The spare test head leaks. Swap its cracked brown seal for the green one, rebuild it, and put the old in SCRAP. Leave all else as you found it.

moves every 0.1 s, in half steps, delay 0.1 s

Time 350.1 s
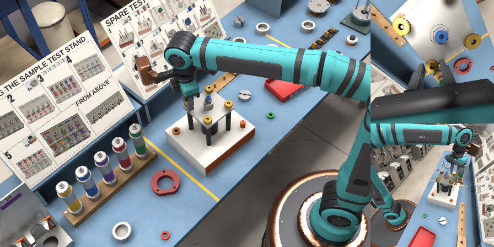C553 R484753459500600499525499403033

R502498500502648500500
R502498500502648498500
R502498499499648498500
R502498499499648498500
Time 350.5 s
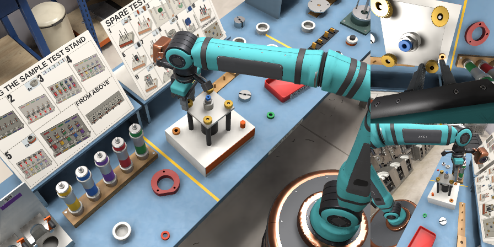C553 R484753460499600499445499416033

R501498499500648500500
R503498499501648498500
R503498499501650498500
R502498500500632498500
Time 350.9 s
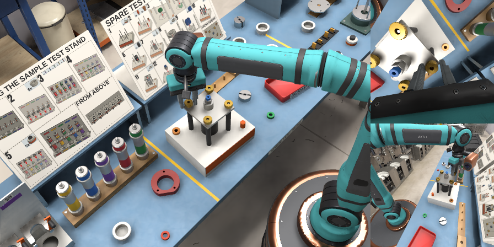C553 R484753459499600499401499484033

R502498500500600498500
R502498500500562498500
R502498499499532498500
hold
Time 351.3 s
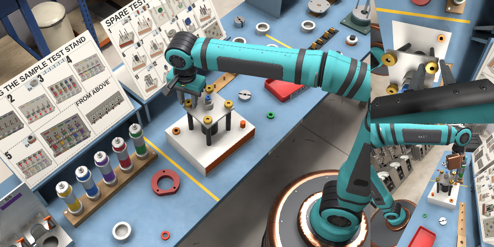C553 R484753460500600500411500545033

hold
R502496499500500500467
hold
hold
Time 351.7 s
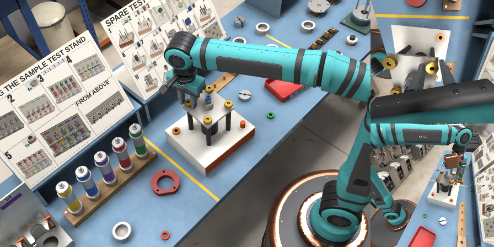C553 R484753459500600500414501551024

hold
R502496499501474502500
R502496499501430502500
R502496499499388503500
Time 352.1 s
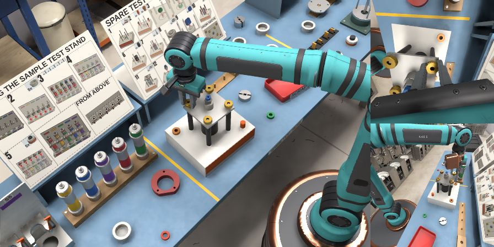C553 R484753459500600500411500545024

R502496499499364503500
R500496500500356502500
R500496500500352502500
R500494500500352502500
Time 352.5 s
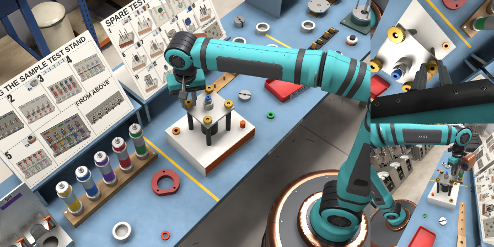C553 R485753459501600500404500473024

R500494500499352502500
R500494500499352502500
R500494500499350501500
R500494500498350501500
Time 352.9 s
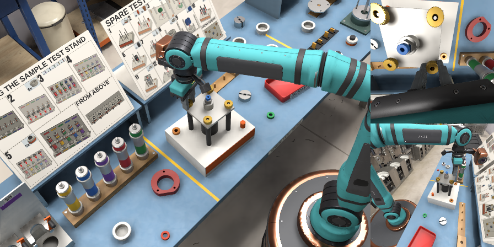C553 R485753460501600500455500411024

R499494498499352503500
R500492498498352502500
R498492498498352502500
R499492498498350501500
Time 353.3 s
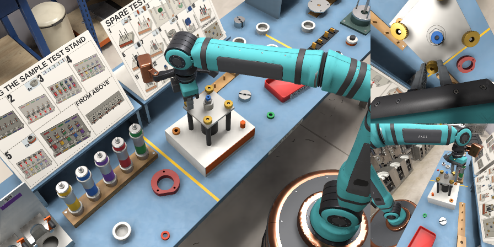C553 R485753460500600500536500407024

R499492497497352501500
R500492497497352500500
R500492497498352501500
R501492497498370501500
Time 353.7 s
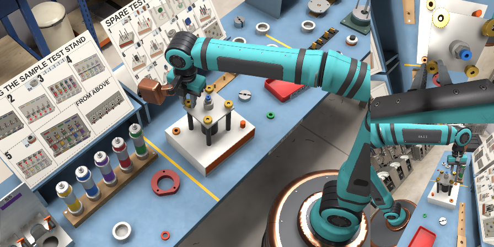C553 R485753460500600501593500464024

R500492498498406500500
R500496498498446498500
hold
hold
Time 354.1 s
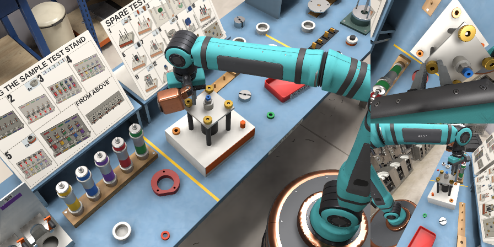C553 R484752460500600500599500515024

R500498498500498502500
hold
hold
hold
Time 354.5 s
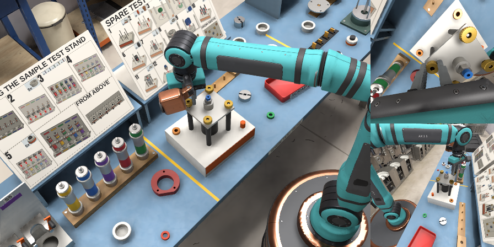C553 R484752460500600500599500517024

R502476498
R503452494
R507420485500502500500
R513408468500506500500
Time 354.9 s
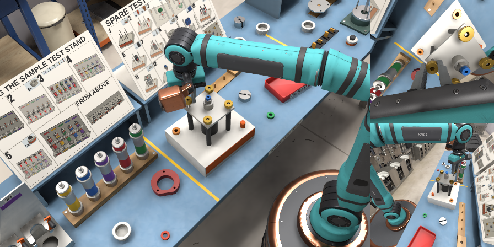C553 R484748459500600500599501517024

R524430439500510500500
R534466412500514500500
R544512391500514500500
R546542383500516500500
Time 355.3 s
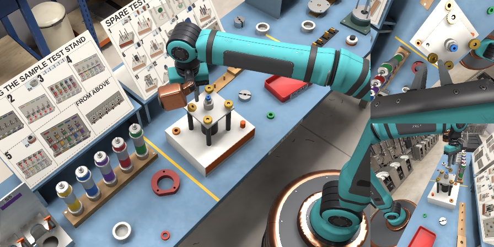C553 R488739450500600500599500512025

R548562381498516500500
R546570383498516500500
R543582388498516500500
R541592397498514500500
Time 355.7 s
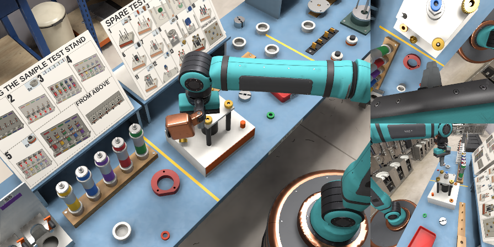C553 R495748431500600501600500503000

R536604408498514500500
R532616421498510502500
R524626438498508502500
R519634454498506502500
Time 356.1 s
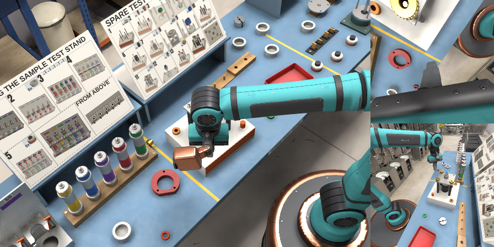C553 R500765416500600500600500496000

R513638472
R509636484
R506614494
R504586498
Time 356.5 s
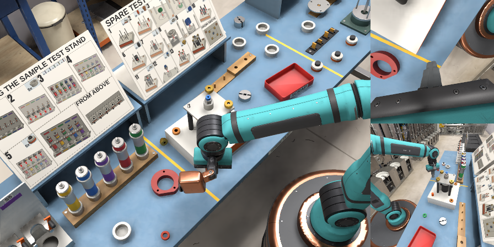C553 R502787411500600500600500493000

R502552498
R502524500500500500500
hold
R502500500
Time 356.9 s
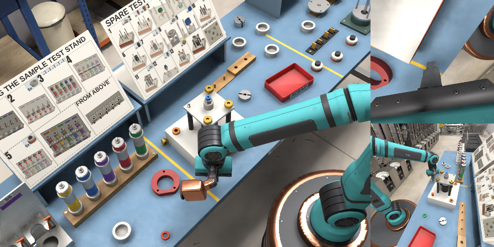C553 R502796411500600500600500493000

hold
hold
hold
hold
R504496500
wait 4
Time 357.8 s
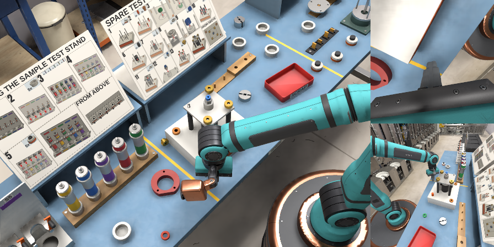C553 R502796411500600500600500493000

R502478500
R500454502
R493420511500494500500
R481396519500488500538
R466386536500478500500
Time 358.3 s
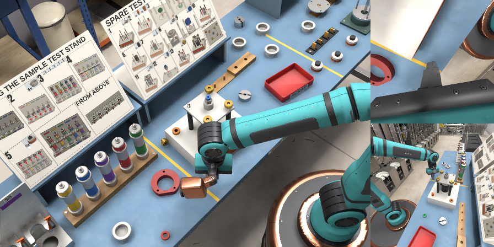C553 R502791411500600500600500494000

R453386549500468500500
R440394562500460500500
R431400569500454500500
R429404574502452500500
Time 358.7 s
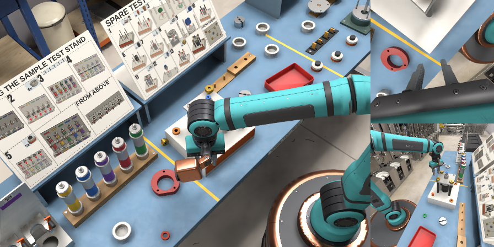C553 R495773418500600499600500509038

R429404576502452500500
R427404576502452500500
R427406575500452500500
R429408575500452500500
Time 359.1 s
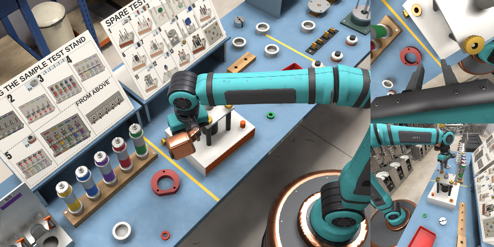C553 R484758430500600499594501535038

R433412572502454501500
R443426559503460499500
R457442547503470499500
R474464528
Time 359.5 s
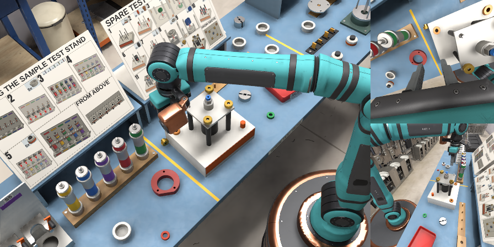C553 R472744441500600499581501558038

hold
hold
hold
hold
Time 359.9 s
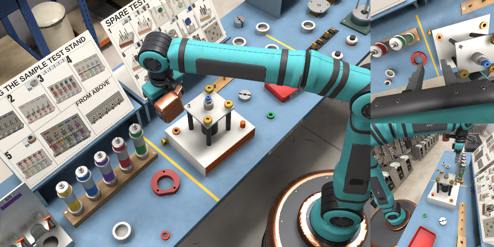C553 R469739445500600500577500564038

hold
E509500
E526500
E549500
E573500
E597500
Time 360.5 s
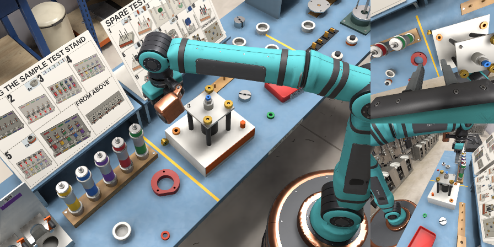C553 R469739445500600500577500564038

E620500
E640500
E657500
E670500
